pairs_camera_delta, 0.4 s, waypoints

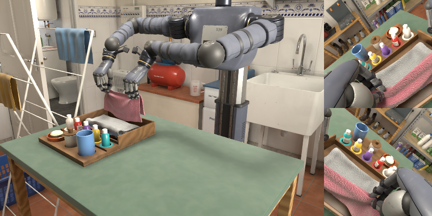R -259 -90 1319, 15 93 32, -55 35 -76, 0, tips 16 43 123, 23 55 126, 4 55 126, -13 47 122, -28 49 109. L -130 -56 1213, -1 89 45, 74 -30 61, 0, tips 14 -43 123, 21 -55 126, 2 -55 126, -13 -47 122, -27 -49 109. Base. Camera 507, -1 -95 -32

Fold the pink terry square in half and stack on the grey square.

R: position x=-2 y=+14 z=+4 rotation rx=+1.1 ry=+0.3 rz=-0.8 thumb thumb_x=+4 thumb_y=+32 thumb_z=-18 index index_x=-5 index_y=-24 index_z=-11 middle middle_x=+1 middle_y=-12 middle_z=-5 ring ring_x=+0 ring_y=+0 ring_z=+0 little little_x=+0 little_y=+0 little_z=+0 | L: position x=+0 y=+15 z=+4 rotation rx=+1.1 ry=+0.3 rz=-1.1 thumb thumb_x=+6 thumb_y=-31 thumb_z=-17 index index_x=-2 index_y=+23 index_z=-11 middle middle_x=+2 middle_y=+13 middle_z=-7 ring ring_x=+0 ring_y=+0 ring_z=+0 little little_x=+0 little_y=+0 little_z=+0 | base forward=+0 left=+0 turn_left=+0.0
